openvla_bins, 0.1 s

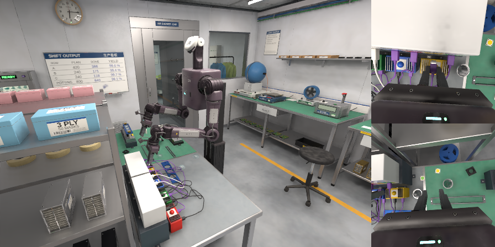R -333 80 1342, -35 93 7, -45 -24 86, 30. L -235 244 1158, -23 94 24, -44 -32 84, 16. Base. Camera 790, -2 -93 -36

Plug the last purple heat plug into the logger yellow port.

128 128 128 128 128 128 69 126 129 126 128 128 128 0 128 128 128
